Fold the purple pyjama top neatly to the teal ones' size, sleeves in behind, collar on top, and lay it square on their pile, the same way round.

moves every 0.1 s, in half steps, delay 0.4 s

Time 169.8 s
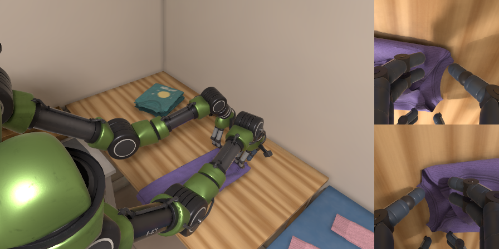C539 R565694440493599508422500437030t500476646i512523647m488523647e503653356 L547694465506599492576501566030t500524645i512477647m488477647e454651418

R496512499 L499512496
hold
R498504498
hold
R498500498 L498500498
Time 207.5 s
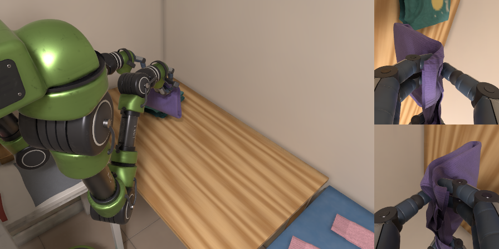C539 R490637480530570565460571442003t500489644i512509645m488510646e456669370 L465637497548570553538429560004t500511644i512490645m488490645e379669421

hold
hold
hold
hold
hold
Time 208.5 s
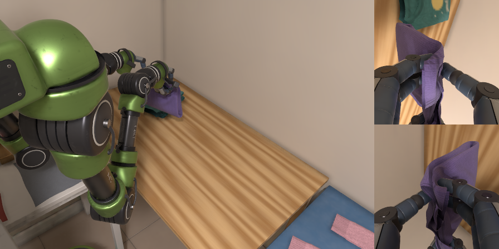C539 R490637479530570565460571442003t500489644i512509645m488510646e456669370 L465637497548570553538429560004t500511644i512490645m488490645e379669421

hold
hold
R498498500 L498498500
R497498505 L497498505
R496500513 L496500513
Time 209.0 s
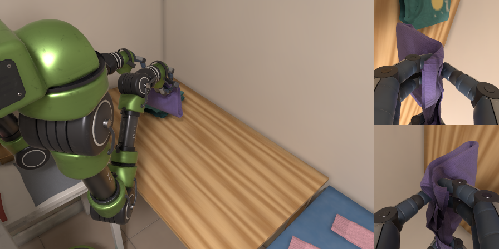C539 R490637479530570565460571442003t500489644i512509645m488510646e456669370 L465637497548570553538429560004t500511644i512490645m488490645e379669421

R494500521500498500500 L493500519500498500500
R493502532 L491500530
R491502540500496500500 L488500539500496500500
R490502548500496500500 L487502545500496500500
R487502555500494500500 L486502549500494500500
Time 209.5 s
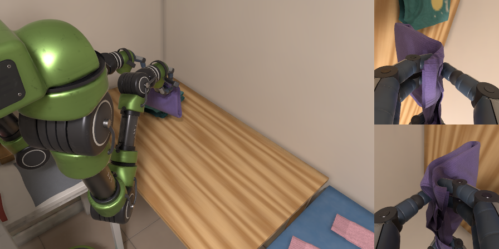C539 R490637480529570565460571442003t500489644i512509645m488510646e456669371 L464637497548570553538429560004t500511644i512490645m488490645e379669421

R488502559 L485502553
R486500559500494500500 L483502556502494500500
R488500559 L483502556
R488500559500496500500 L483502556502494500500
R488502559500496500500 L485502555
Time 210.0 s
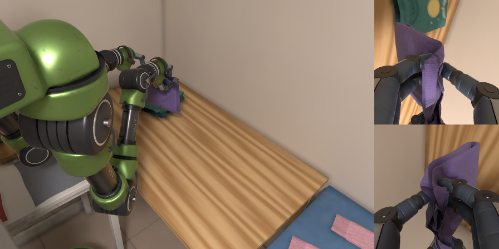C539 R489637487528570566461571441003t500489644i512509645m488510646e457667376 L463637504547570553537429560004t500511644i512490645m488490645e380668424

R488502559502494500500 L485502555500494500500
R486502561 L485502555
R486502559500494500500 L485500555500494498500
R486502561 L483502554
R488502559500496500500 L483500554500494500500
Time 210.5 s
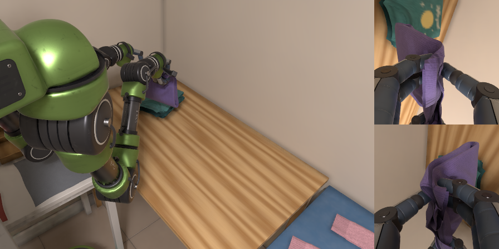C539 R486638500526570566463571440003t500489644i512509645m488510646e457664384 L460638515545570555535429561004t500511644i512490645m488490645e381667428

R490502557500496500500 L485502551
R489502553502496500500 L486502549502496500500
R491502544500496500500 L489500542502496500500
R492500536502496500500 L490500534
R494498525 L492498524
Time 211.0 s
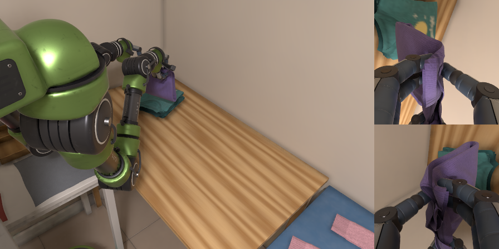C539 R484639512524570567465571438003t500489644i512509645m488510646e457660392 L457639526544570556533429563004t500511644i512490645m488490645e382665433

R495498517 L495500515500498500500
hold
hold
hold
L500496498
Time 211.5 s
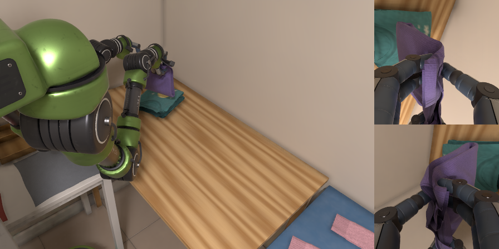C539 R482639520523570568466571438003t500489644i512509645m488510646e457657398 L455639535542570558531429563004t500511644i512490645m488490645e383664437

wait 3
R502500500 L500498500
R503500504 L503498504
R506500509 L506500509
R509500515 L509500517
R512500524 L512502524
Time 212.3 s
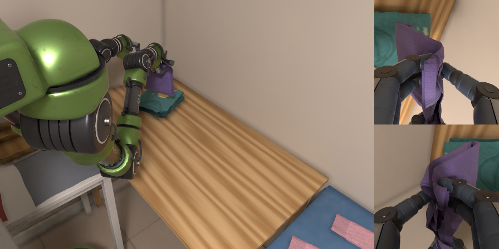C539 R482639522522570568467571438003t500489644i512509645m488510646e457656399 L455639536542570558531429563004t500511644i512490645m488490645e383664437

R516502532 L514504532
R519502539 L517504538
R520504543 L518504544
R522504547500498500500 L520504547
R520504547 L521504549
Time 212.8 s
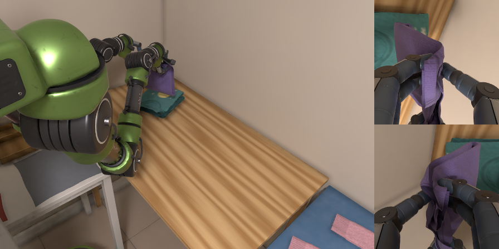C539 R483640524522570568467571438003t500489644i512509645m488510646e457655400 L456640538542570558531429563004t500511644i512490645m488490645e384663439

R521504549 L521504549
R521506549500500500500 L521504549
R523506549 L521506549
R523508549 L521508549
R522510547 L520510547
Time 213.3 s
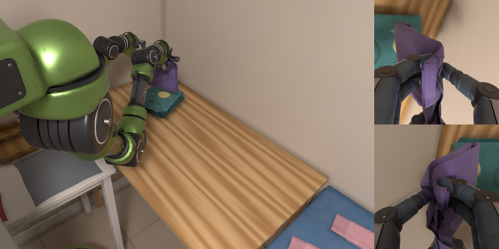C539 R487641534522570568467571438003t500489644i512509645m488510646e459651406 L460641548542570558531429564004t500511644i512490645m488490645e387660444

R520512545 L520512545
R520518543 L520516543
R519520541 L519520541
R519524537 L519524537500498500500
R518526533500498500500 L518526533
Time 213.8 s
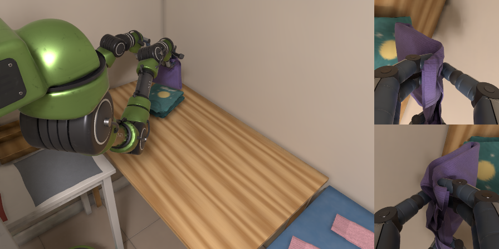C539 R491643544522570568467570437003t500489644i512509645m488510646e461645413 L464643558542570558531429564004t500511644i512490645m488490645e390656451

R515524526 L515524526
R512520520 L512520520
R508514513 L509514515
R505508507 L506510509
R505506503
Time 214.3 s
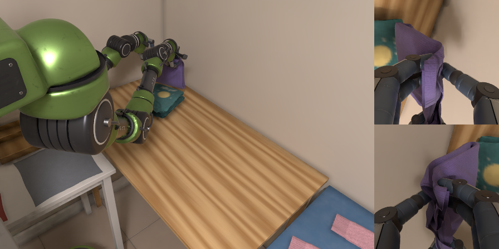C539 R495648552522570567467570437003t500489644i512509645m488510646e463639418 L467647566541570558531430564004t500511644i512490645m488490645e393652455

hold
R502498498
hold
hold
hold
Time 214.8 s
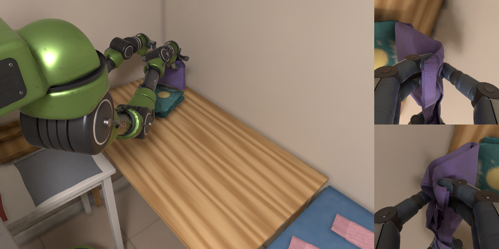C539 R496651555522571567467570437003t500489644i512509645m488510646e464636421 L469650568541570558531429564004t500511644i512490645m488490645e394651457

hold
hold
R501496496
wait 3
R501498496m500491496 L499498496
R499500496 L499500496
R499506494 L499506494
R499510494 L499510494
R496516490 L499516492
R496518489 L496520490
R496522487 L496522487
R493524483 L493522483
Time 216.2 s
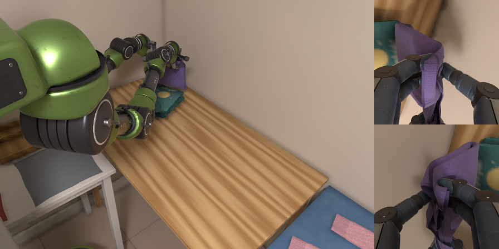C539 R496651554522570568467570437003t500489644i512509645m488510645e464636421 L469651568541570558531429564004t500511644i512490645m488490645e394651457

R493522481 L492520479502500498500
R490522477 L490522477
R489520473 L488520476
R487520472 L487518474
R487518472502500498500 L487518474
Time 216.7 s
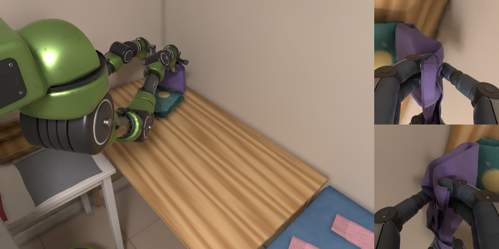C539 R496655553522571568467570437003t500489644i512509645m488509645e464638419 L468655567541570558531429564004t500511644i512490645m488490645e392653455

R487518472 L487518472
R487518474 L487518474
R487518474 L487520474
R487518474 L487518474
R487520474 L487520474
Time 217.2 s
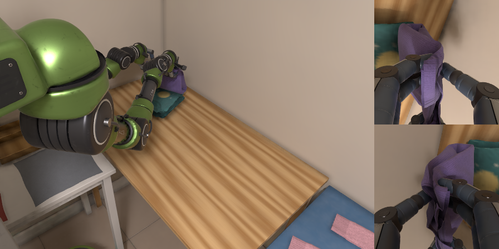C539 R494659549522570568467571437003t500489644i512509645m488509645e463643415 L466659563542570558530429564004t500511644i512490645m488490645e390656450

R489518473 L487518474
R489520473 L488520476
R490520475 L488520476
R490520475 L490520475
R490522475 L490522475502500500500
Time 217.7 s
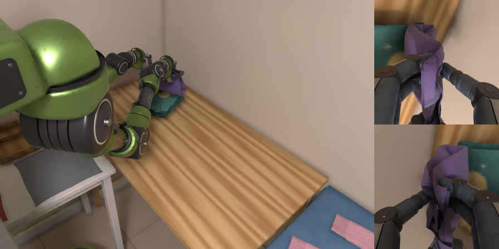C539 R491663544522570568468571437003t500489644i512509645m488509645e461648410 L464663558542570558530429563004t500511644i512490645m488490645e387659446

R490520475 L490520475
R490522475502500500500 L490522475
R490520475 L488520476
R488522476 L488520476
R488522476 L488522476
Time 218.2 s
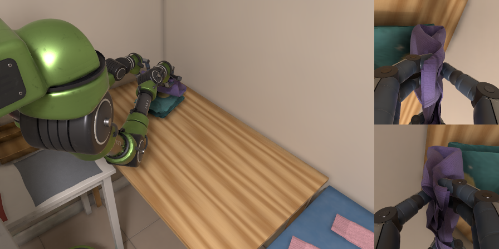C539 R489667540522570568468571437003t500489644i512509645m488509645e460651406 L462667554542570558530429563004t500511644i512490645m488490645e384662442

R488522478 L490522477
R490522477 L490524477
R490524477 L490524477
R490522477 L490522477
R490524477 L490524477
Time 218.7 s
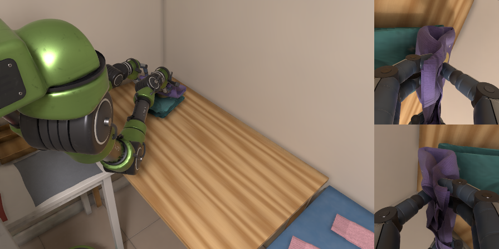C539 R487671536522569569468572438003t500489644i512509645m488509645e459655401 L460671550542569559530428563004t500511644i512490645m488490645e381664437

R490522477 L490524479
R490522479 L490522479
R491522481 L491520481
R493520483 L493518483
R494516487 L494514487
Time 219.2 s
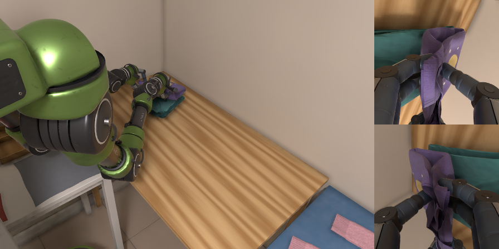C539 R485676532522569569468572438003t500489644i512509645m488509645e458658397 L458676546542569559530428563004t500511644i512490645m488490645e378666433

R496512489 L496512490
L497508492
L497504494502500500500
hold
hold
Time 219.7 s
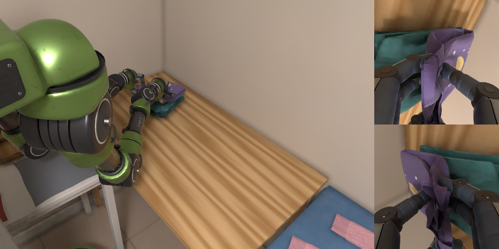C539 R484680529522569569468572438003t500489644i512509645m488509645e457659394 L456680543542569559530428563004t500511644i512490645m488490645e376667430

hold
hold
hold
R499500496502500500500
L499500496
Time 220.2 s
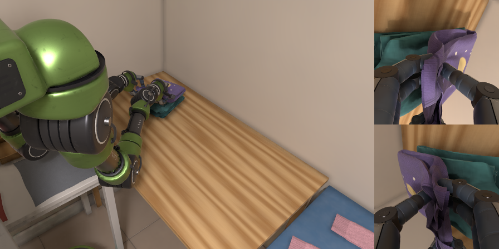C539 R483681528522569569468572438003t500489644i512509645m488509645e457660393 L456681542542569559530428562004t500511644i512490645m488490645e376668429

R497504494 L499502494
R497506492 L497506492
R494508491 L496508490
R494510491 L496510490
R494510489 L496512490
R494512489502502500500 L496512490
R496514489 L494512489
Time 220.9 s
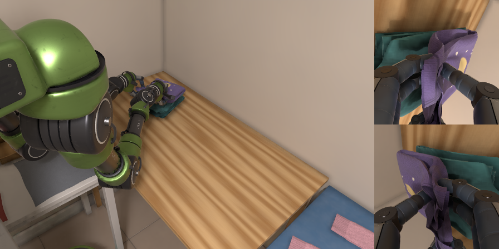C539 R483682528522569569468572439003t500489644i512509645m488509645e457660392 L456682542542569559530428562004t500511644i512490645m488490645e375668429

R496514490 L494512489
R496514490 L494512491502500500500
R494512491 L496512490
R494512491 L497512492
R496512490502500500500 L496512490
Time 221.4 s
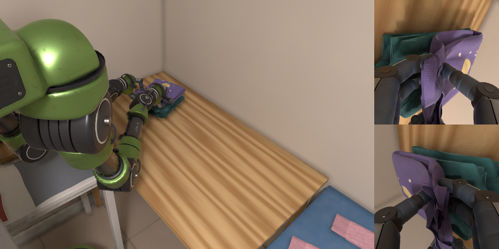C539 R482684526523568569468573439003t500489644i512509645m488509645e456661391 L455684540542569559530428562004t500511644i512490645m488490645e374668427

R496512490 L496512490
R497514492 L496514490
R497512492 L497512492
R497510494 L497510494
R499508494
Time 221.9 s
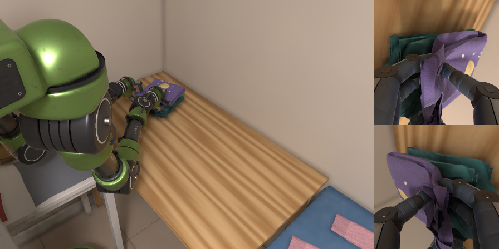C539 R481687525523568570468573440003t500489644i512509645m488509645e456662389 L454687539542568560530427562004t500511644i512490645m488490645e373669426

L499506496t500488495
hold
L500502498
hold
hold
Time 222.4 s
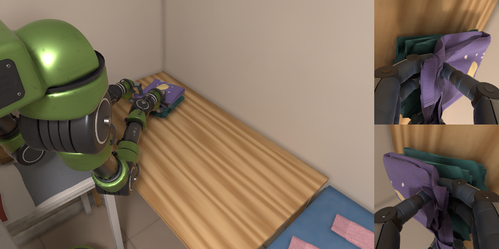C539 R481689524523568570468573440003t500489644i512509645m488510645e456662388 L454689538542568560530427562004t500511644i512491645m488490645e373669425

R502496500t500511495i500493497m500492497 L500496502t500489495i500507497m500508497
R502492502t500505498i500498499m500497499 L503494504t500496498i500502499m500502499
R503488506t500495501i500507501m500506501 L503490506t500505501i500494501m500495501
R505486505t500493501i500507501m500507501 L503488506t500507501i500493501m500493501
R505486505t500488501i500512501m500512501 L503486506t500512501i500488501m500489501
R505488505t500494501i500506501m500506501 L503486506t500507501i500491501m500494501
R503488504t500492500i500511500m500508500 L503488506t500508500i500487500m500493500
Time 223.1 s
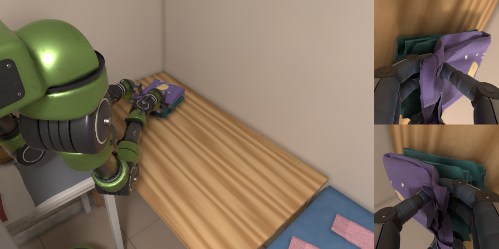C539 R481689524523568570468573440004t500489644i512510645m488510646e456662388 L454689538542568560530427562005t500512644i512490646m488489645e373669425

R503490504t500497500i500508500m500503500 L503490504t500504500i500490500m500496500
R500490502t500494500i500512500m500506500 L500490502t500506500i500488499m500494500
R502490502i500509500m500504500 L500492500i500490499
R500490500t500494500i500511500m500506500 L500492500t500505500i500489499m500494500
R500490498 L500492498t500505500i500490500m500495500
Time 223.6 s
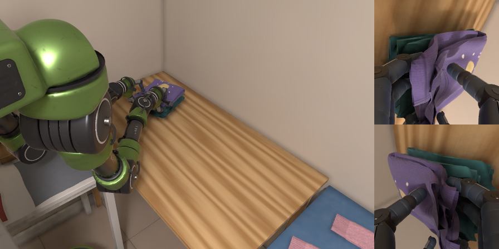C539 R482687525523568570468573440027t500477646i512521646m488521647e456662389 L455687539542568560530427562029t500523645i512477647m488478647e374669426

R499490496t500494500i500510500m500506500 L499490496t500505500i500490501m500495500
R499492494i500508500 Lt500505500i500490501m500495500
R497492492t500495500i500509500m500506500 L497492492t500504500i500491501m500495500
R496492490t500495500m500505500 L497492492t500505500i500491501m500495500
R494492489t500495500i500508500m500505500 L494492489t500504500i500491500m500495500
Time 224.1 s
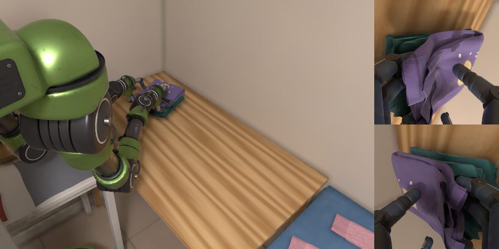C539 R482686526523568570468573440043t500470646i512533646m488528647e456661390 L455686540542568560530427562045t500531645i512466645m488471647e374669427

R494492487t500495500i500507500m500505500 L494494487t500505500i500491500m500495500
R493494483t500496500i500506500 L493494483
R493494481t500496500i500506500m500504500 L491494481t500504500i500493500m500496500
R492496479i500504500 L491496481
R490496479t500497500m500503500 L490496479t500503500m500497500
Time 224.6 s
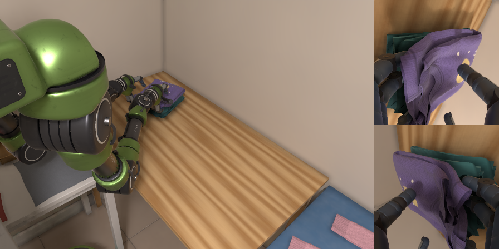C539 R481684525523568570468573440058t500463646i512541646m488536647e456662389 L454684539542568560530427562059t500537645i512459646m488464647e373669426

R490496477 L490496477
R488498476t500498500m500502500 L488496476i500500501
R487498474i500498501 L487498474i500505500m500499500
R487498474i500496501 L487498474i500506500
R487498472 L487498472
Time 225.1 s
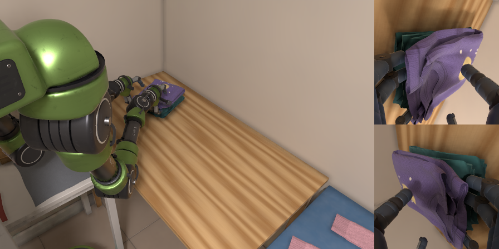C539 R480684522523568570468573440068t500458646i512546646m488540647e455663386 L452684536542568560530427562069t500542645i512453646m488459647e372669423

R487498472i500497500 L487500472
R487498470 L487498472
R487498470 L487500470
R487500472 L487498472
R488498476 L487498474
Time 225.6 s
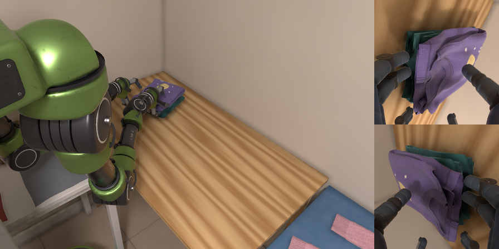C539 R478684517523568570468573440068t500457646i512543647m488542647e454665382 L450683531542568560530427562068t500543645i512457646m488459647e369670420

R488498478 L488498478
R491498481 L491496481
R493496485 L493496485
R494496487 L494494487
hold
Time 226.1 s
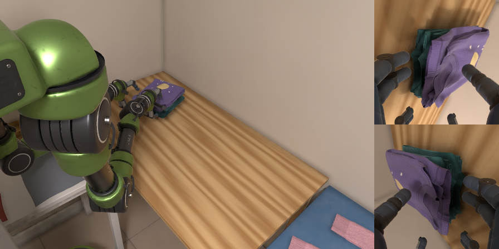C539 R475684512523568570468573440068t500457646i512542647m488542647e454667377 L448683526542568560530427562068t500543645i512458646m488459647e366671415

hold
hold
hold
hold
hold
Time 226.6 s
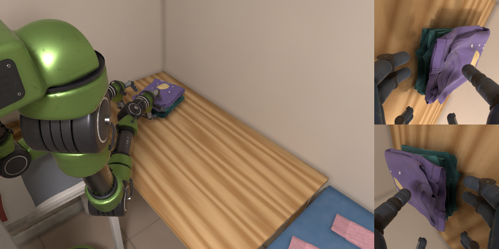C539 R474683510523568570468573440068t500457646i512542647m488542647e453668374 L446683524542568560530427562068t500543645i512458646m488459647e364671413

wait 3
R499496496t500497500i500502500m500503500 L499496496t500503500i500498500m500497500
R497492492t500496500i500504500m500505500 L497492492t500504500i500497500m500496500
R495484485t500496500 L493484485t500505500i500496500m500495500
R492476477t500496500i500504500m500504500 L490476477
R489466469t500496500i500504500m500504500 L487466470t500504500i500496500m500496500
R485458462t500496500i500504500m500504500 L483458462t500504500i500496500m500496500
R484450456t500496500i500504500m500504500 L481450459t500505500i500495500m500495500
R484446452t500496500i500504500m500504500 L478444455
R486442452t500496500i500504500m500504500 L478442457t500504500i500495500m500495500
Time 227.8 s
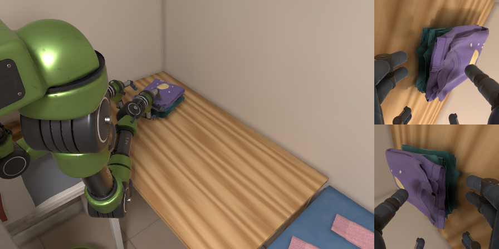C539 R473682508523568570468573440076t500453646i512546647m488546647e453668373 L446681522542568560530427562076t500547645i512454646m488454647e363671412

R486440454t500496500i500504500m500505500 L478440457t500504500
R486436456t500496500i500505500m500505500 L481436461t500505500i500495500m500495500
R489436457t500496500i500505500m500505500 L481436461
R489434459t500496500i500505500 L482434465t500504500i500495500m500495500
R492432463t500495500i500505500m500504500 L484432466t500504500i500496500
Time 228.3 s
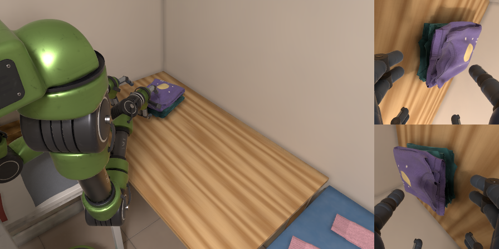C539 R471673501523568570468573440087t500447646i512552647m488552647e452669367 L442673515542568560530427562087t500553645i512449646m488448647e359671408

R492430465t500495500m500504500 L484430468t500505500i500495500m500495500
R492430465t500495500i500504500m500505500 L484430468i500496500
R492430467t500496500i500504500 L485430470t500504500i500496500m500496500
R495434468t500495500i500505500m500505500 L487434472t500504500i500496500m500496500
R495440472 L490440475t500504500i500496500m500496500
